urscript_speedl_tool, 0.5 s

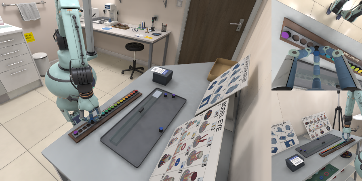R -207 557 528, 0 100 1, 64 0 77, 14, tips 0 -15 146, 13 7 146, -13 7 146. Base. Camera 604, 1 58 81, 100 -2 0

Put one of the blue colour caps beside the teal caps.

speedl(in_tool([0.000, 0.000, 0.020, 0.00, 0.00, 0.00]), a=5)
rq_move(255)
set_thumb([0.000, 0.000, 0.000])
set_index([0.000, 0.000, 0.000])
set_middle([0.000, 0.000, 0.000])
set_base([0.000, 0.000, 0.000])
